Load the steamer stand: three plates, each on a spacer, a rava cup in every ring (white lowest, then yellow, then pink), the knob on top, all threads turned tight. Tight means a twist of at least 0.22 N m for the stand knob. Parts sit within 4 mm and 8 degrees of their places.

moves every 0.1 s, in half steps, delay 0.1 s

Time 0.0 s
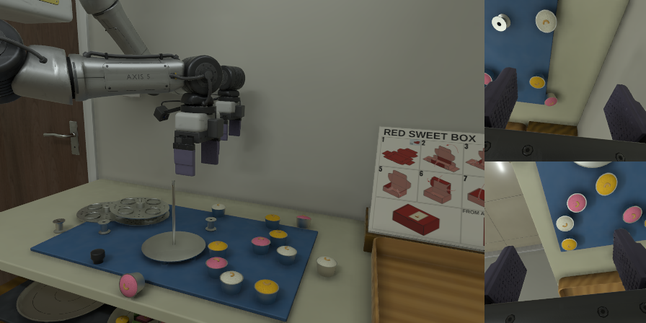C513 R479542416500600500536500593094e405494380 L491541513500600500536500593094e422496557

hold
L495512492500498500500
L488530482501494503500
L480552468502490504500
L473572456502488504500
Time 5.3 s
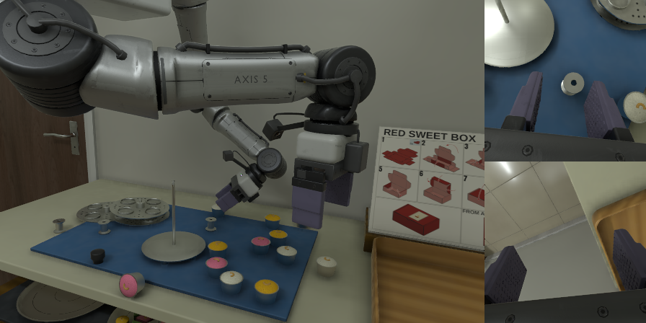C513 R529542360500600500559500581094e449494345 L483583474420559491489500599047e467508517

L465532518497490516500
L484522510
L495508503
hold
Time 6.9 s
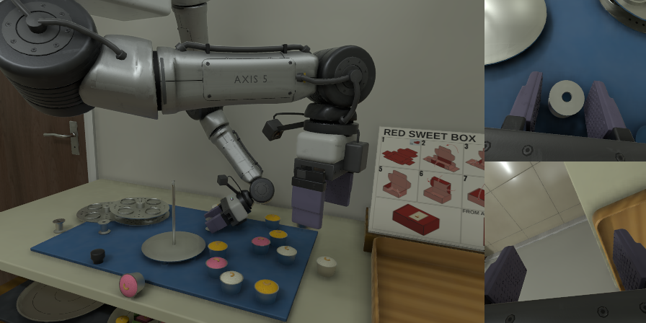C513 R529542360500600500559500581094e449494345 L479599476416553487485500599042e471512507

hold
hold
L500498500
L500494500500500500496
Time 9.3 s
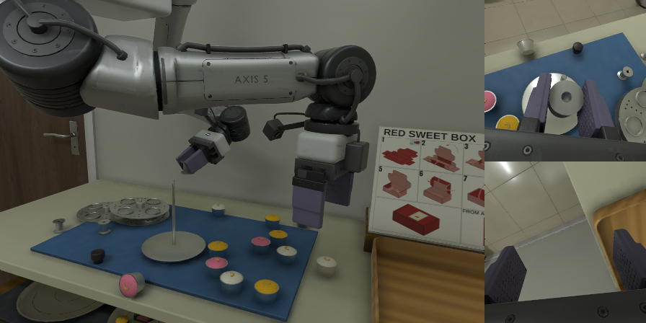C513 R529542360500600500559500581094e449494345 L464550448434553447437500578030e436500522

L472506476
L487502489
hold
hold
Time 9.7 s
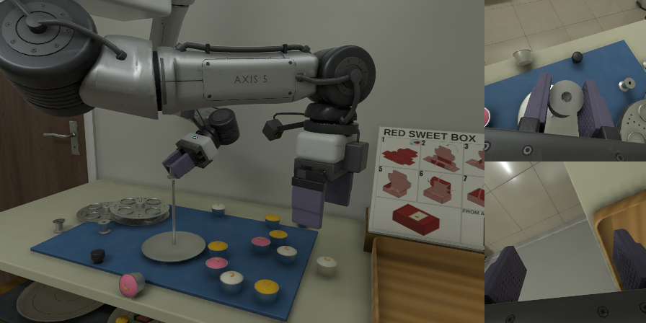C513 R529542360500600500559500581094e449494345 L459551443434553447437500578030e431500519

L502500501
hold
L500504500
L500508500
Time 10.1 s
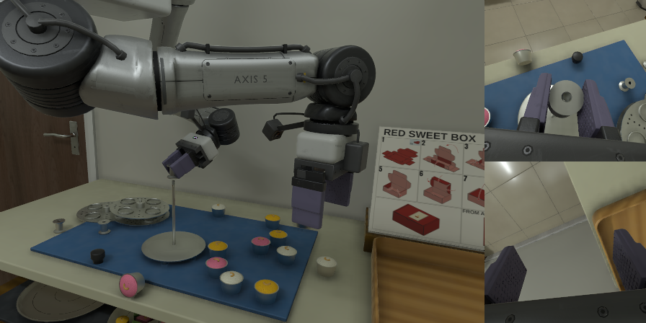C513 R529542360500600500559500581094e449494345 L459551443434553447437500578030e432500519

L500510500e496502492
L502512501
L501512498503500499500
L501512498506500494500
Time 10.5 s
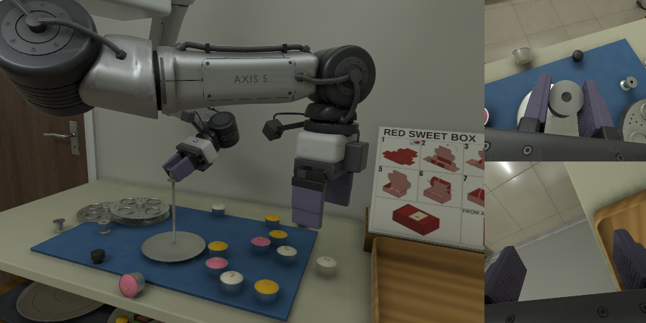C513 R529542360500600500559500581094e449494345 L459554443434553447437500578030e431501518

L501510496507498492500
L498508499
L497506503501500498500
L500504500
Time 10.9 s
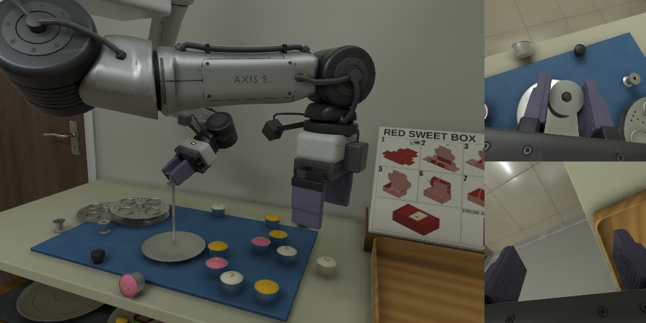C513 R529542360500600500559500581094e449494345 L458556443436557448437500578030e431501518

L503504497
L503504499497500503500
L504504501493500508500
L503506503494500506500
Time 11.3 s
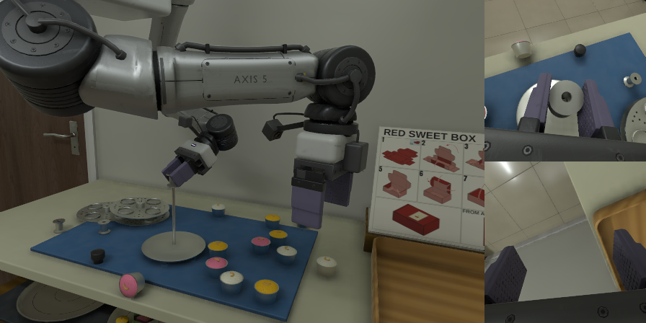C513 R529542360500600500559500581094e449494345 L459557443435555448437500578030e431501517

L502508501
L500508500
hold
L502500501
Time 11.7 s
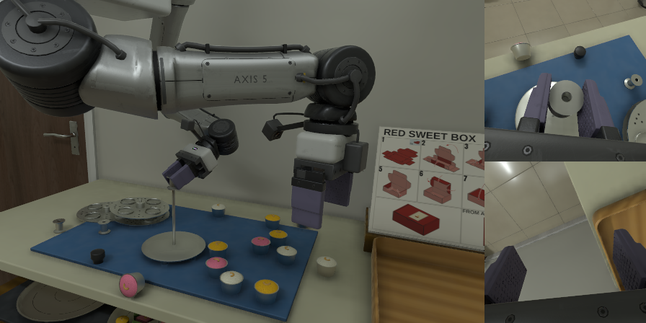C513 R529542360500600500559500581094e449494345 L459558443434553447437500578030e432502517

hold
L502502501
L502526501
L502558501
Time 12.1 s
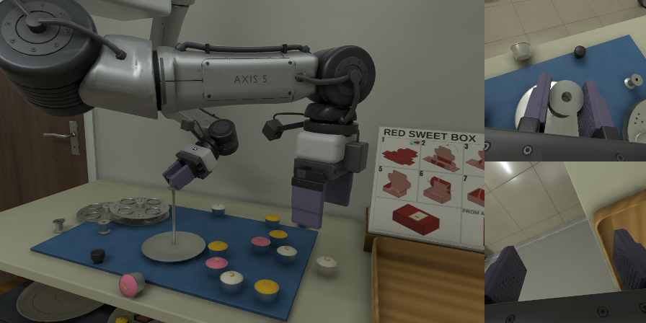C513 R529542360500600500559500581094e449494345 L459559443434553447437500578030e432502517

L502576501
L502580501
L502578501
L502578501
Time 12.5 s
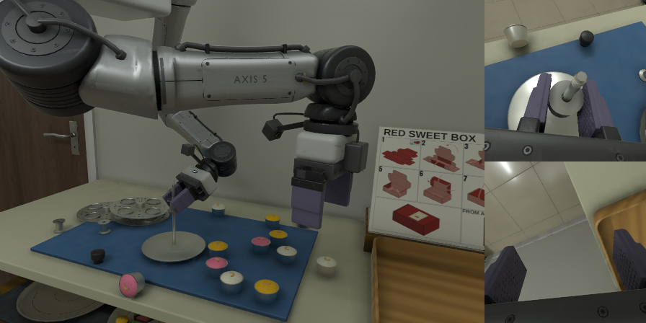C513 R529542360500600500559500581094e449494345 L459577443434553447437500578030e437507511

L502578501
L502578501
L502560501
L502536501501500498510
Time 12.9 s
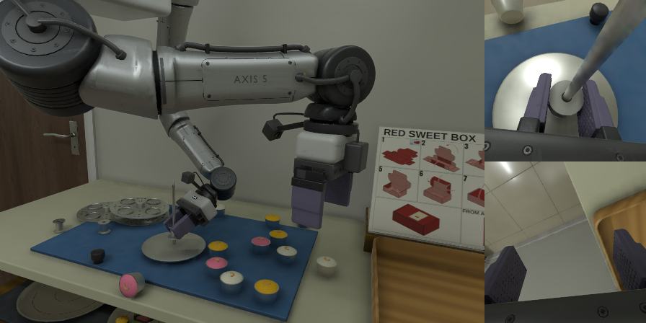C513 R529542360500600500559500581094e449494345 L459593443434552446437500578030e443511504

L502518501
hold
hold
hold
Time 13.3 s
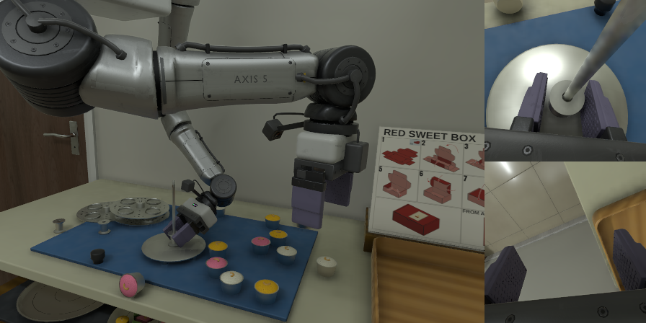C513 R529542360500600500559500581094e449494345 L459595443434553447437500578040e444512503

hold
hold
L511488512
L525474527
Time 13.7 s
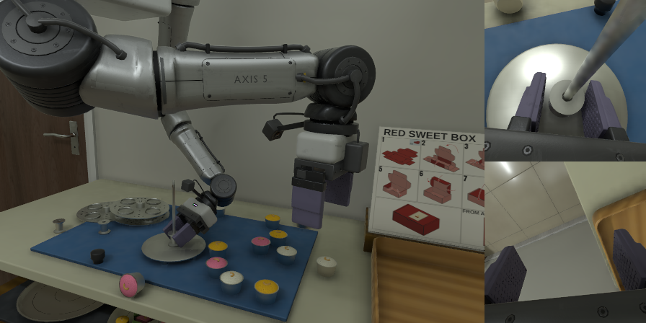C513 R529542360500600500559500581094e449494345 L460594444434553447437500578040e444512504

L529458552499506502500
L521448570499512502500
L500448584499516502500e494468563
L477452591499520502500e485462565
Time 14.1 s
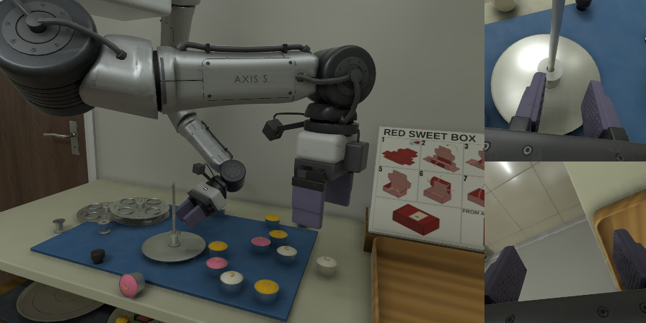C513 R529542360500600500559500581094e449494345 L464584458430553452443500582040e445507515

L452462589499522504500
L437472584499524504500
L424482578499524504500
L419490574499522504500
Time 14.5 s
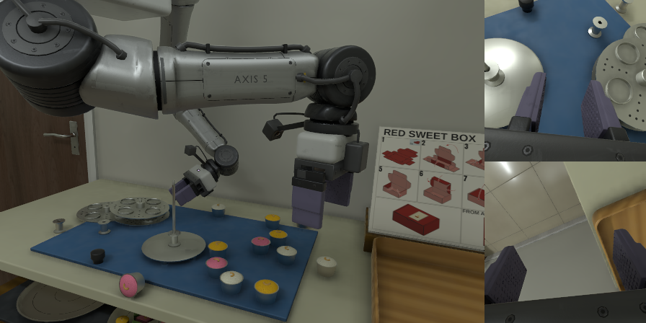C513 R529542360500600500559500581094e449494345 L453578474423551462456500590040e442500525

L416496571499522504500
L413500566499522502500
L412508562499522502500
L414516558499524504500
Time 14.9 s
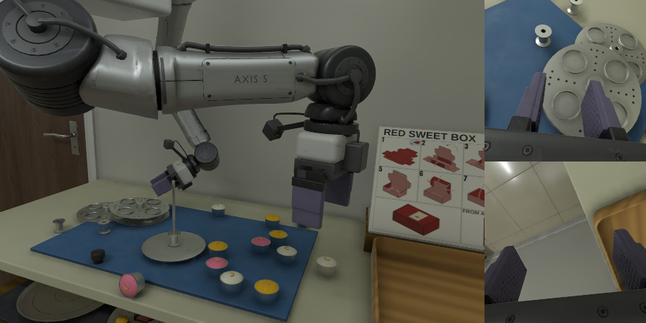C513 R529542360500600500559500581094e449494345 L435577489417550475471500596040e436491533

L430524547499520502500
L452528531499514502500
L474520515500508500500
L492508504500504500500
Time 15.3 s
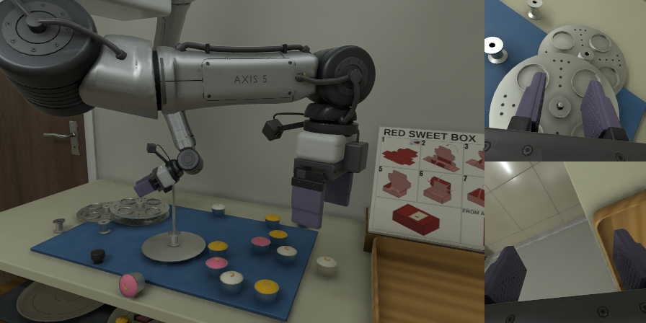C513 R529542360500600500559500581094e449494345 L422583498413548486484500599040e434489534

hold
hold
L503522499499500502500
L503542497
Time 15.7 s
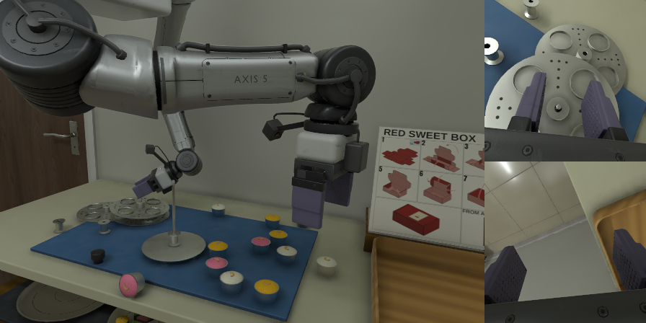C513 R529542360500600500559500581094e449494345 L421583498413548487485500599040e434490534

L502542494499500502500
L501530498
L499516502
hold
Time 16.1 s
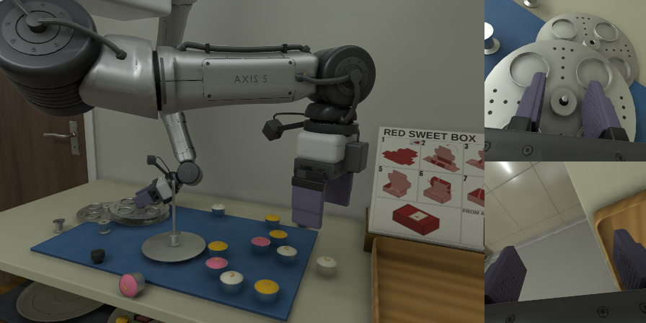C513 R529542360500600500559500581094e449494345 L422591498412546486485500599040e437496529

hold
L500500500502500501483
hold
hold
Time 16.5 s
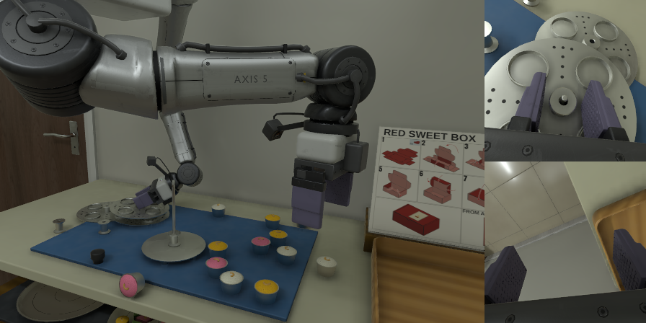C513 R529542360500600500559500581094e449494345 L421592498412546487485499599040e437496528

hold
hold
hold
hold
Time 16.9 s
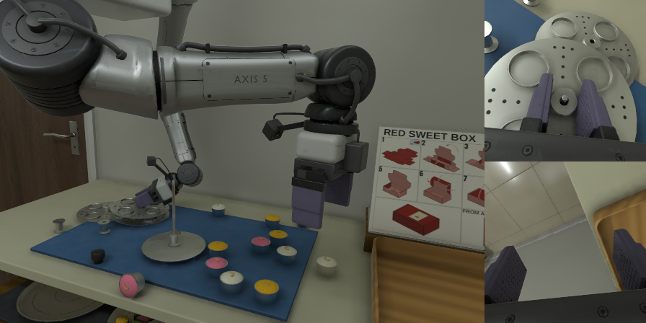C513 R529542360500600500559500581094e449494345 L421592498412546487485499599027e437496528

hold
L500498500500500500494
L500496500
L500490500
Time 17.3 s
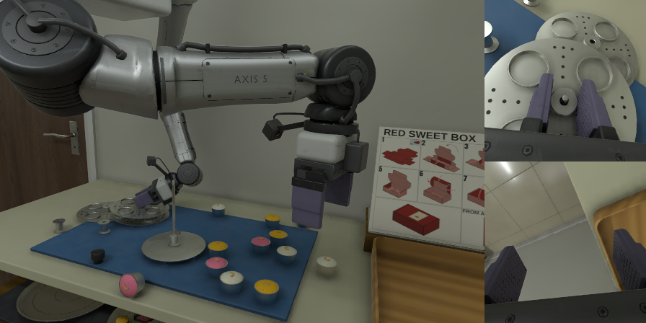C513 R529542360500600500559500581094e449494345 L421591498412546487485499599027e437496528

L500478500
L499464502
L499444502e477464530
L501426498498498499500
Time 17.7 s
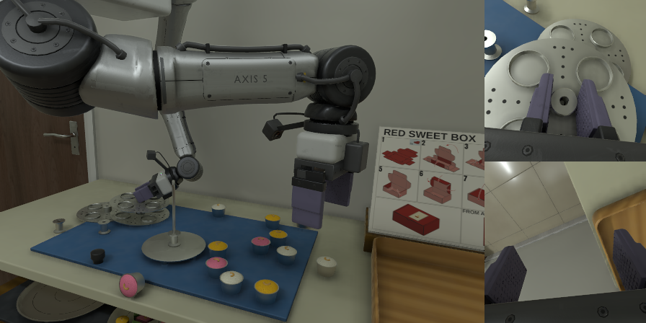C513 R529542360500600500559500581094e449494345 L422584498412546487485499599027e434491533

L508416488500494500500
L519414475500492500500
L529420457500488500500
L536428442501482498500
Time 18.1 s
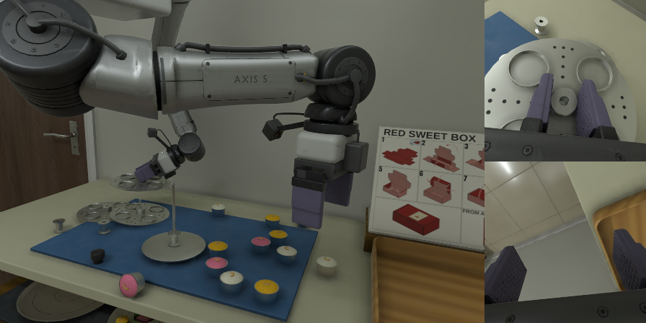C513 R529542360500600500559500581094e449494345 L424568494414547483481500598027e431483539

L543440434501480498500
L546448429499480497500
L550454424499482497500
L552460424501482498500e494526475
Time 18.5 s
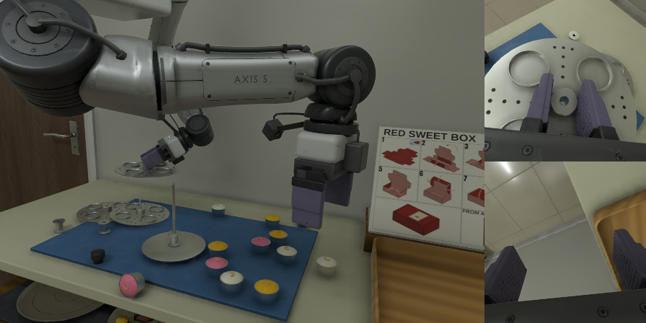C513 R529542360500600500559500581094e449494345 L434555479418549471467500594027e428481540

L553464423501480498500
L553468421501478498500
L553476421501480498500
L556482417501480498500
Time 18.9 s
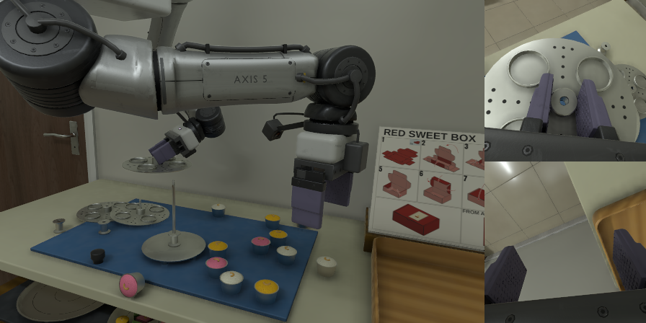C513 R529542360500600500559500581094e449494345 L445548463424551460453500588027e428487534

L556490417501478498500
L552502424501476496500e504544442
L537518445501482496500
L524528466501488498500
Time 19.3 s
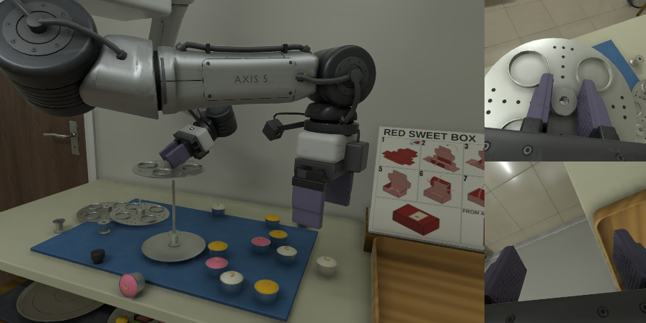C513 R529542360500600500559500581094e449494345 L457547446432553449440500580027e430497523

L511520485
hold
hold
hold
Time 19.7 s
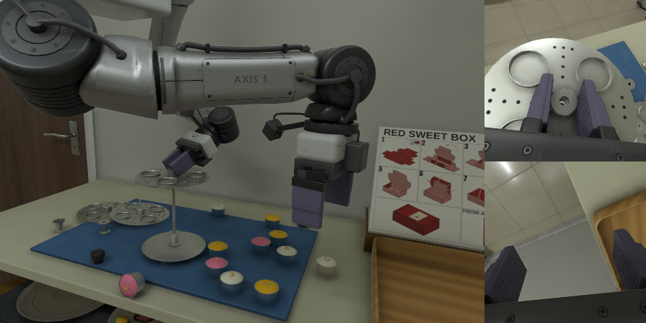C513 R529542360500600500559500581094e449494345 L459550443434553447437500578027e431500519

hold
hold
L502502501
L502508501
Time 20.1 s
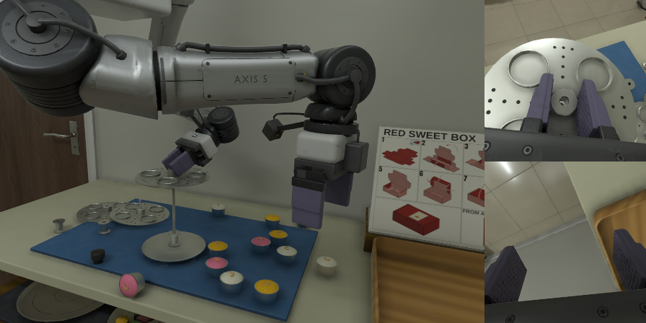C513 R529542360500600500559500581094e449494345 L459550443434553447437500578027e431500519

L500510500
L500510500
L500510500
L501512498503500497500
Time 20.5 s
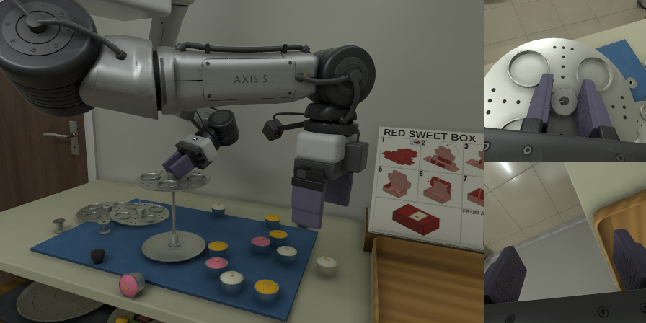C513 R529542360500600500559500581094e449494345 L459553443434553447437500578027e431501518

L501512496506500494500
L501510498506500494500
L497508501
hold
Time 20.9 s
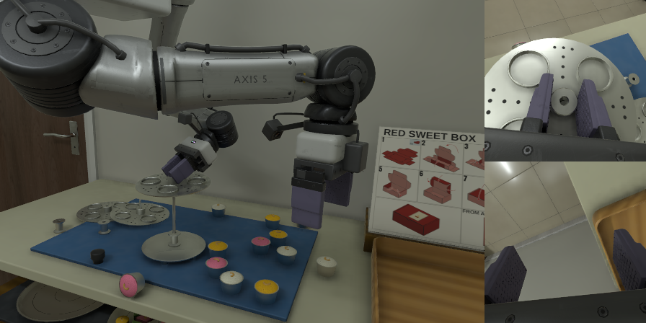C513 R529542360500600500559500581094e449494345 L458555443436557449437499578027e431501518

L501502498
L503502497497500501500
L504504501494500504500
L503504503494500506500
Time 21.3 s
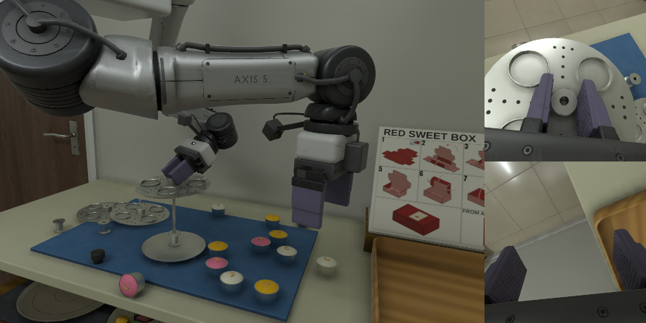C513 R529542360500600500559500581094e449494345 L458556443435556448437500578027e431501518

L501508503496500505500
L502508501
L502506501
hold
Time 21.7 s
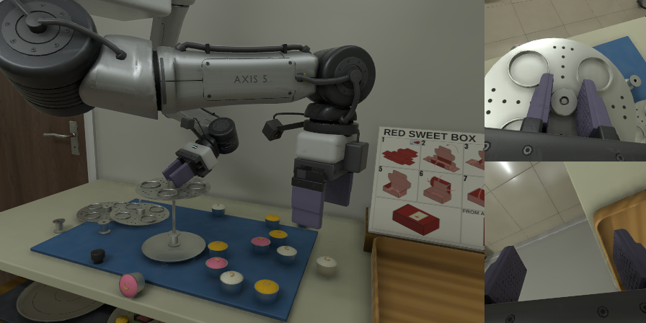C513 R529542360500600500559500581094e449494345 L459557443434553447437500578027e432502517

hold
L502532501
L502568501
L502582501
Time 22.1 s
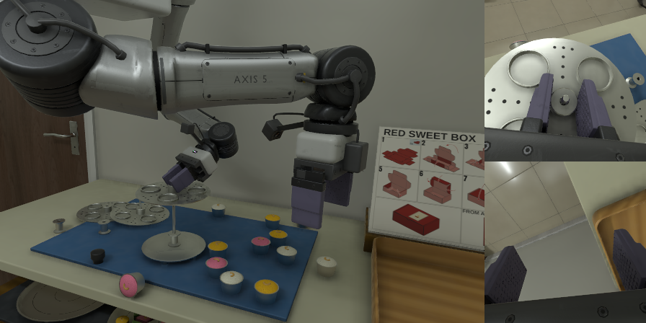C513 R529542360500600500559500581094e449494345 L459562443434553447437500578027e433502516

L502582501
L502580501
L502576501
L502556501
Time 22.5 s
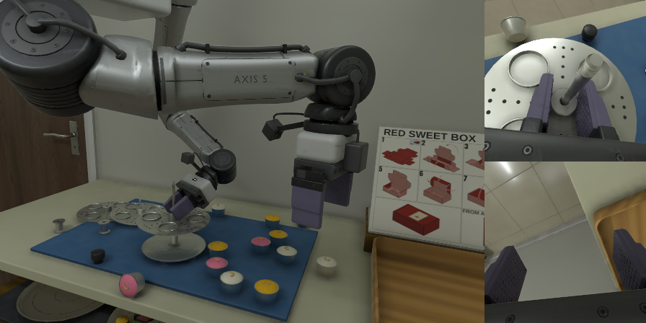C513 R529542360500600500559500581094e449494345 L459582443434552447437500578027e439508509

L502534501501500498510
L502514501
L502504501
hold
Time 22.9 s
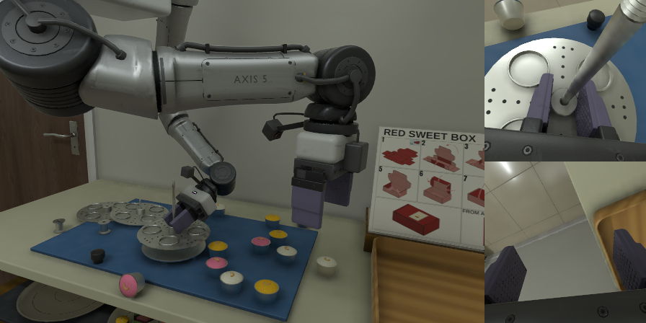C513 R529542360500600500559500581094e449494345 L459587443434553447437500578027e441510507

hold
hold
R497502501 L501498503
R491512514497500497500 L515486511e500498506
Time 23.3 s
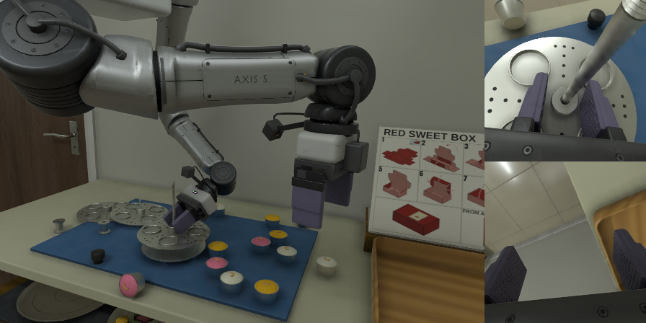C513 R529542360500600500559500581094e449494345 L459586443434553447437500578037e441509507

R481524527496500494500 L537474521500498500500
R469538544494500492500 L563466527503494497500
R461548555493500489500 L582464525506492494500
R459554562491500489500 L596466515507488492500
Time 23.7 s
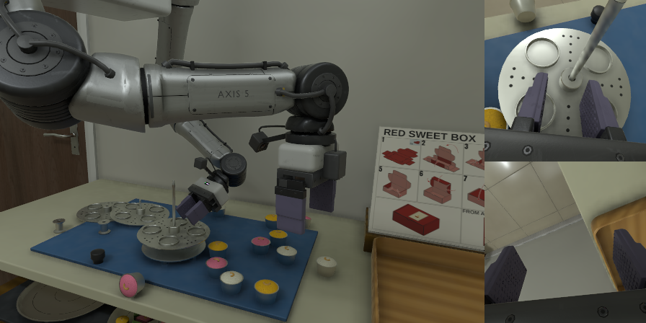C513 R524548367505600496559500581094e444499347 L469581447437555446435500576037e443509510

R459556562491500489470 L602474504509486490500
R457556562493500489500 L606482492509486490500
R455558561493500489500 L606490486509484490500
R457560562493500489500 L604496477509484490500
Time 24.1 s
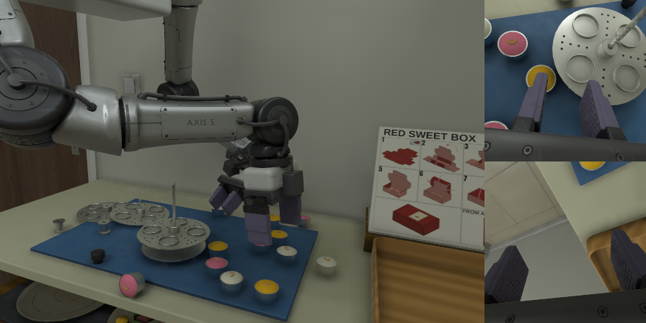C513 R515560380513599490559500581085e435506353 L491576448446563444428500569037e452510512

R457560560493500489500e467522531 L604502473512484489527
R460560558493500489500 L605506469514484490500
R460562557493500489500 L602508466514482490500
R460564557493498489500 L600512463512482489500
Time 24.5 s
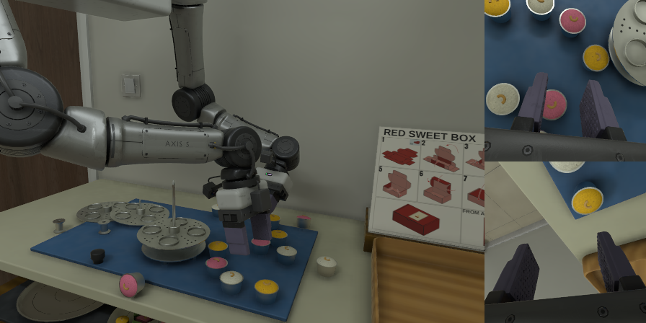C513 R506574393521597485559500580064e427512361 L514576442458571444420499560037e464513505

R463564549492498491500 L598518463514482490500
R474556534494500494500 L598522458514482490500
R487542521496500494500 L596524458516482490500
R493524508 L592530456516480490500
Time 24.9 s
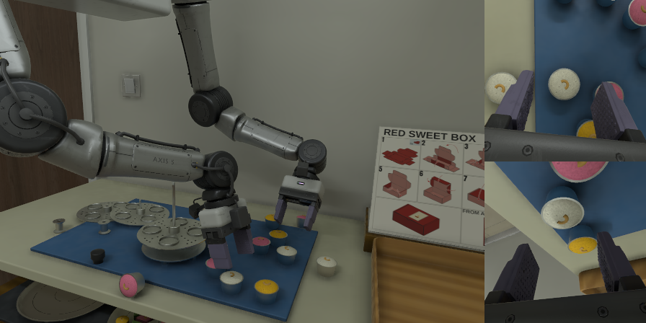C513 R499587403527594480559500581064e422515371 L537581432472580448412500547064e482516491

L585536458515480492500
L563540468513486494500
L540536480510490495500
L517524493
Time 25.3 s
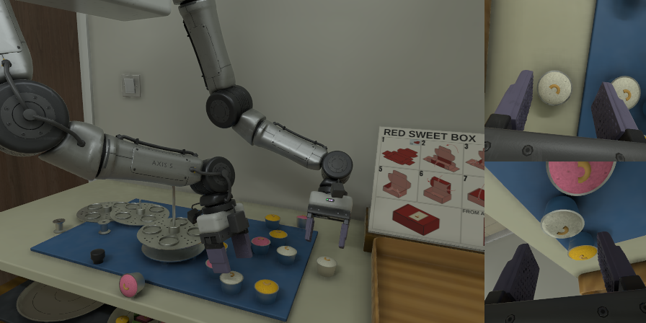C513 R499588403528594479559500581064e422515372 L551588425480586452407500538064e492514480

L504508499
hold
hold
hold
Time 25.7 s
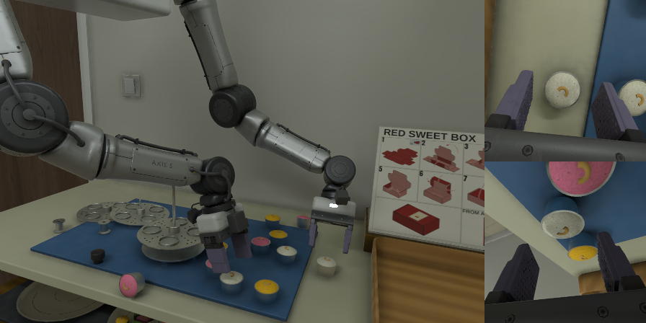C513 R499588403528594480559500581064e422515372 L552590425482586453407500536064e494514477

hold
R500526500
R500550500
R499550502e520494517
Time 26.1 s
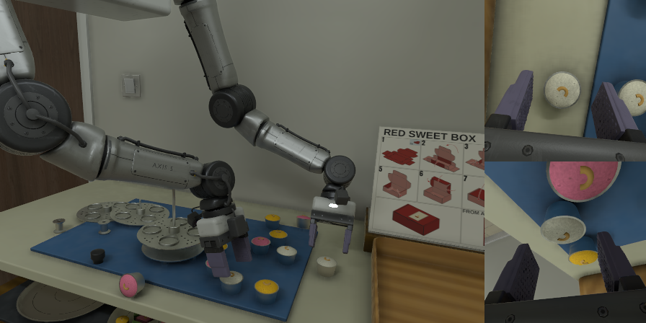C513 R499592403528594479559500581064e422515373 L552590425482586453407500536064e494514478

R499534502
R501516498
hold
hold
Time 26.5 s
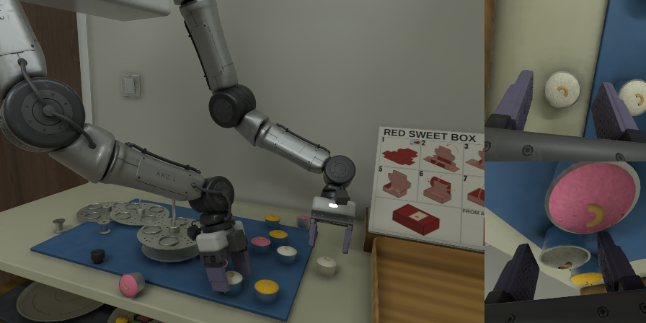C513 R499598403528594479559500581064e426514376 L552590425482586453407500536064e494514478

R500500500502502501482
hold
R500500500500500500500
hold
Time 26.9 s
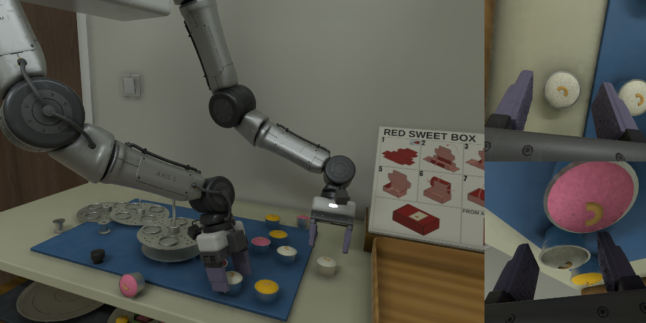C513 R499598403527594480559500580060e426514376 L552590425482586453407500536064e494514478

hold
hold
R500496500
R497478501
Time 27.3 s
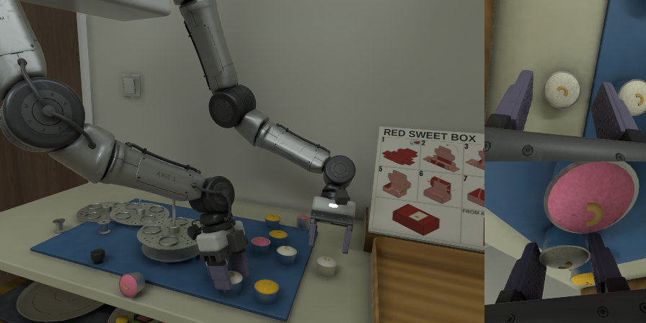C513 R499598403527594480559500581048e426514376 L552590425482586453407500536064e494514478

R492454504
R480432508
R467420517
R451422528e452510478
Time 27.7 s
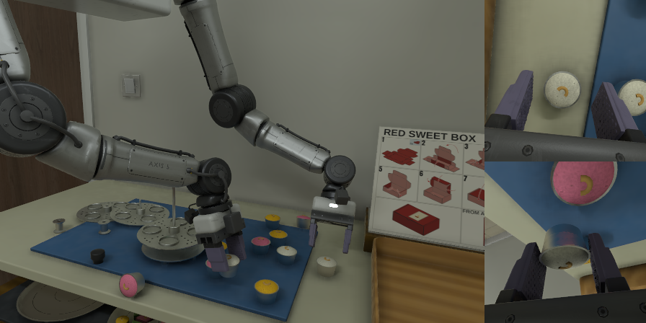C513 R496587405527594480559500581048e421515372 L552590425482586453407500536064e494514478

R440428535e452508486
R430440540e448510498
R424450545e448510506
R421460550e446508512
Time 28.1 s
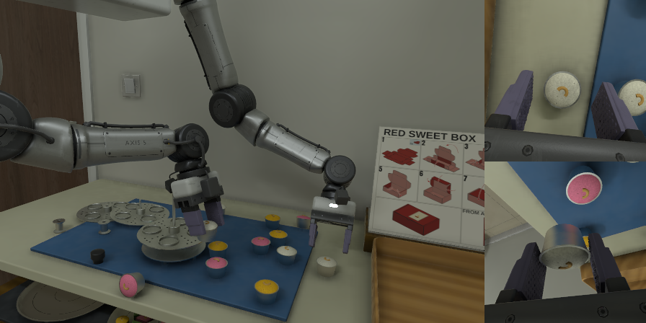C513 R483572412528594480559500581048e410517369 L552590425482586453407500536064e494514478

R418468551e446506516
R417478553e447506521
R417484555e448504523
R417490555e450502526
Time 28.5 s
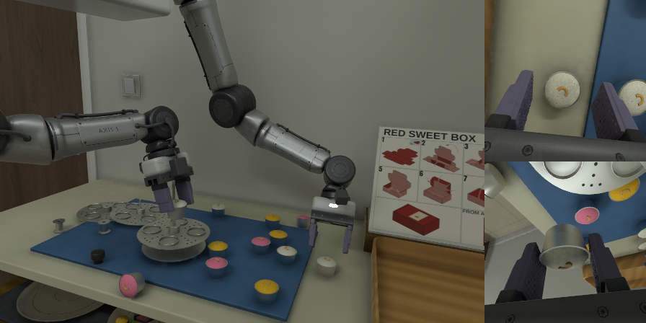C513 R465566423528594480559500581048e398519372 L552590425482586453407500536064e494514478

R418498557e450500530
R421510561e455498534
R429522563e464496539
R456544557e484498541
